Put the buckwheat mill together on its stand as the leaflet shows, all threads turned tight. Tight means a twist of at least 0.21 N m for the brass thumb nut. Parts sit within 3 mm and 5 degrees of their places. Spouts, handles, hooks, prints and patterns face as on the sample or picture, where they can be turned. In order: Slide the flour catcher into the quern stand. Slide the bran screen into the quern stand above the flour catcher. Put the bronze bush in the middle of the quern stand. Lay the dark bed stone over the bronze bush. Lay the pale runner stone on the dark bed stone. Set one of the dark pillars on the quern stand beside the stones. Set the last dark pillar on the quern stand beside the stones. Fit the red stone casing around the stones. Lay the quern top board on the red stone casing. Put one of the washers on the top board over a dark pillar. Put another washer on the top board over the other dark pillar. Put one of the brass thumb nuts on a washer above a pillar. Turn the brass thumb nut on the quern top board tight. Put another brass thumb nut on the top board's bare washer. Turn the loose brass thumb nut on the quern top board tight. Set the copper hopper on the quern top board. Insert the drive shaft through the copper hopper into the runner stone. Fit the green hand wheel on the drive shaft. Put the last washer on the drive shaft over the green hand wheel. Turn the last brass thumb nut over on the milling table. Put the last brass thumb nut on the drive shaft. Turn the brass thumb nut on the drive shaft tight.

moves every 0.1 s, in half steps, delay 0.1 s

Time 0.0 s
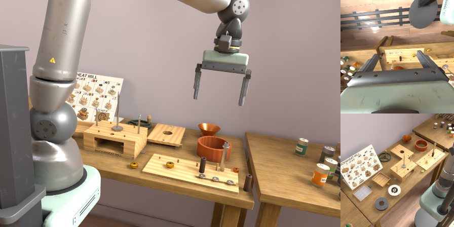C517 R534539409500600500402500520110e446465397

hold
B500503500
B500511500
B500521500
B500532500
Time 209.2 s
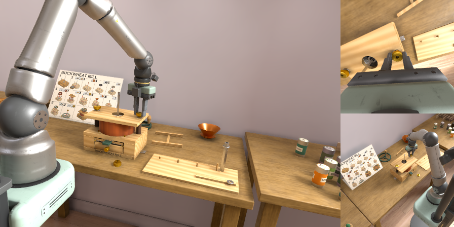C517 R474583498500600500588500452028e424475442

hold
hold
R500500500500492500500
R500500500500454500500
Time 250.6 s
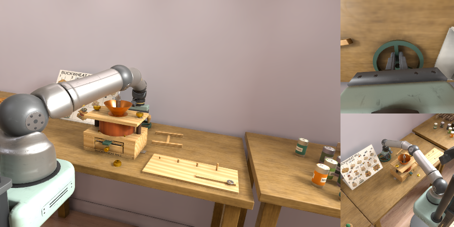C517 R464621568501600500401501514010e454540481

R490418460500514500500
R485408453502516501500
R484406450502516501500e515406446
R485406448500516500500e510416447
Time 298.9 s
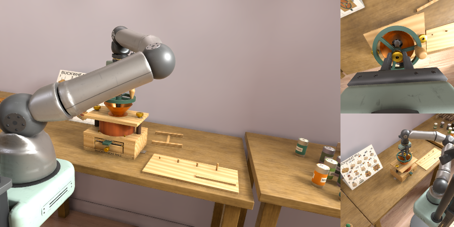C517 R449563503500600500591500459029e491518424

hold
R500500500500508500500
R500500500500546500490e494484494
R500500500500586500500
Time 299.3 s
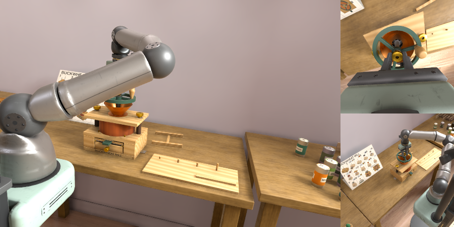C517 R449563503499600500584500445029e491516423

R500500500500604500500e477454483
R500500500500608500500
R500500500500608500500e472450485
R500500500500608500500
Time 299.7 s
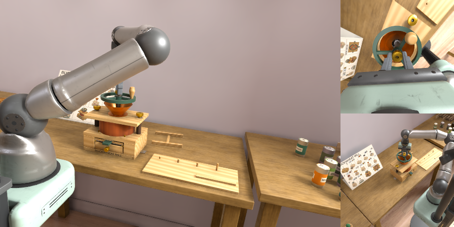C517 R449563503500600500518500402028e485505420

R500500500500608500500e464448486
R500500500500608500500
R500500500500608500500e458450492
R500500500498608499500
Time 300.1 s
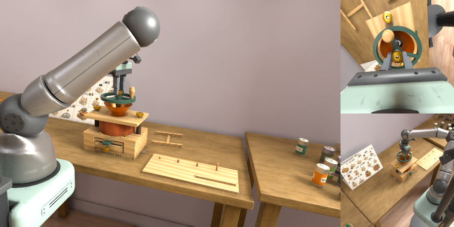C517 R449563503500600501439500421028e476494417

R500500500498608499500e450452497
R500500500498608499500
R500500500498608499500
R500500500500606500500e447460502
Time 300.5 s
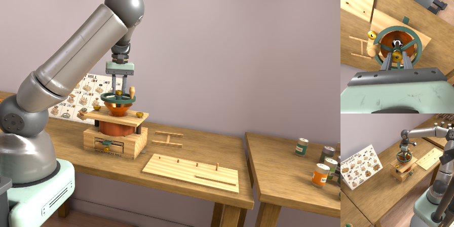C517 R450563503500600500400500491028e464483416

R500500500500608500500
R500500500498608499500e446468506
R500500500498608499500
R500500500500608500500
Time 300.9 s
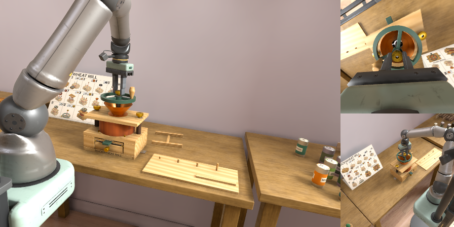C517 R450563503500600500426500567028e452476417

R500500500500608500500e454480509
R500500500500606500500
R500500500500606500500
R500500500500608500500e469490509
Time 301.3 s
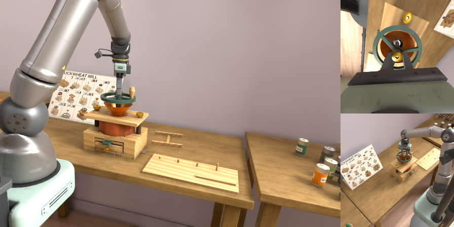C517 R450563503500600500499500600028e442471419

R500500500500608500500
R500500500500608500500
R500500500500608500500
R500500500500608500500e482496505
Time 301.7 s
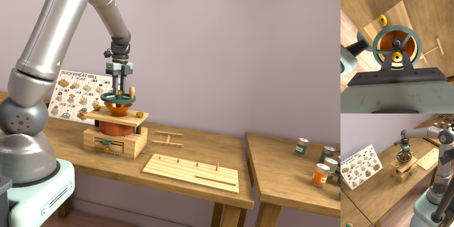C517 R450563503500600500573500568028e435470421

R500500500500608500500
R500500500500600500500
R500500500500562500500
hold
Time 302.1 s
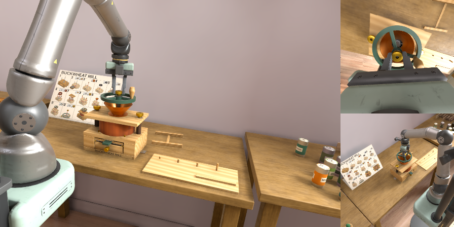C517 R450563503500600500600500507028e432469422

hold
R500500500500500500500
hold
R500500500500500500510
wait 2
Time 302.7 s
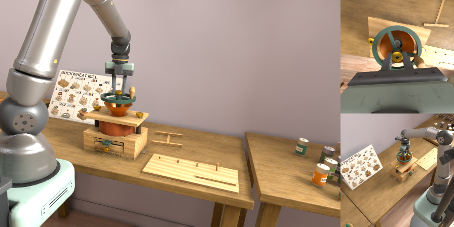C517 R450563503500600500600500506039e432469422

hold
R500500500500492500500
R500500500500454500500
R500500500500414500500e521506497
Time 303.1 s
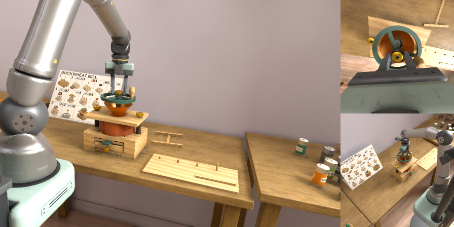C517 R449563503500600500599500513038e432469422

R500500500499396502500
R500500500500392500500
R499500502500392500500e525506494
R500500500500392500500
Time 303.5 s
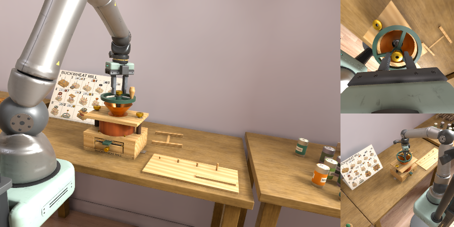C517 R449563503500600500561500580038e438470420

R503500499500392500500e530510493
R498500499500392500500
R500500500500394500500e538514493
R500502500500392500500
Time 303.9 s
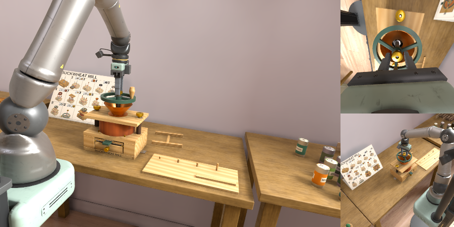C517 R449563503500600500482500598038e445473419

R500502500500392500500e546520494
R500500500500392500500
R500500500500394500500e554528494
R500500500500394500500
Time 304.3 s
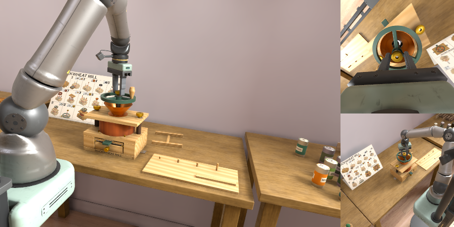C517 R450563503500600500415500553038e456478417

R500500500500392500500e558536499
R500500500498392499500
R500502500498392499500e556544502
R500500500500392500500
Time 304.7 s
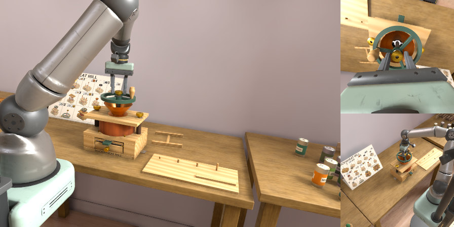C517 R449563503501600500403501474038e468486417

R501500498500394500500e553550503
R500500500500394500500
R499502502500392500500
R500500500500392500500e542552512
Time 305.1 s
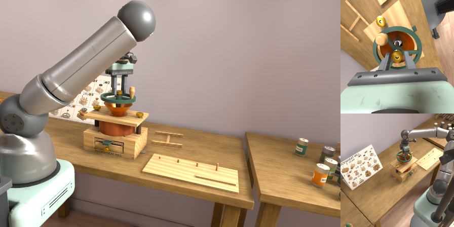C517 R450563503500600501454500411038e479497418

R498500499500392500500
R500502500500392500500e535552515
R500500500500392500500
R500500500500394500500e527552517
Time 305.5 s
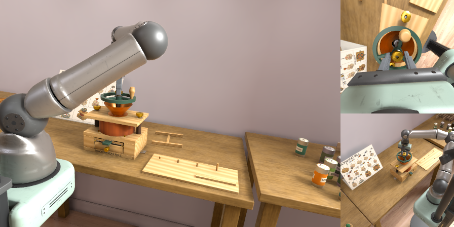C517 R449563503499600500534501406038e487509420

R498500499500394500500
R500502500500400500500
R500500500500438500500e511528512
R500500500500478500500
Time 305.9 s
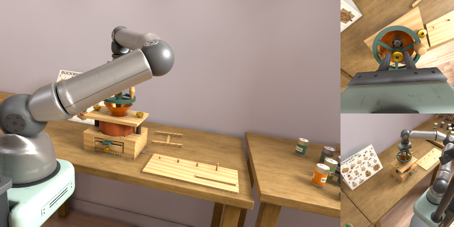C517 R450563503499600500589501455038e491518424

hold
R500500500500500500483
hold
hold
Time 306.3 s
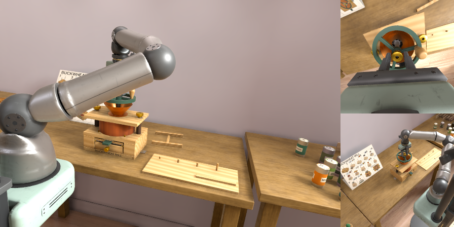C517 R449563503499600500591501459031e491518424

hold
R500500500500508500500
R500500500500548500500
R500500500500588500500e484462488
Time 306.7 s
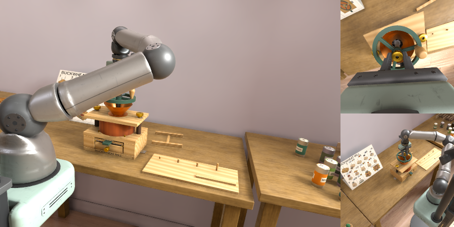C517 R449563503499600500583501445030e490516423

R500500500500604500500
R500500500500608500500
R500500500498608499500e471450486
R500500500498608499500
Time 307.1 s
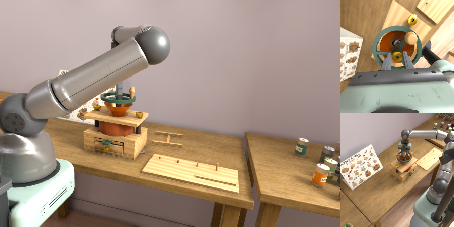C517 R449563503500600500517501402030e485505419

R500500500500608500500e464450489
R500500500500608500500
R500500500500608500500
R500500500498608499500e454452494
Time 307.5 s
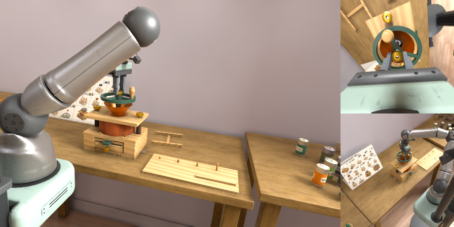C517 R449563503500600501439500421030e476493417

R500500500498608499500
R500500500500606500500
R500500500500608500500e448458500
R500500500500608500500
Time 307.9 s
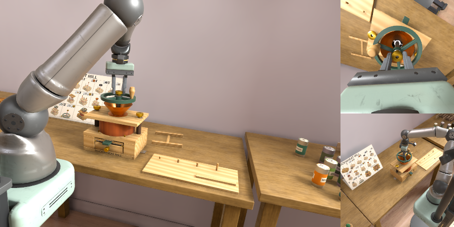C517 R449564503500600500400500491030e465483416

R500500500498608499500
R500500500498608499500e446468506
R500500500500606500500
R500500500500606500500
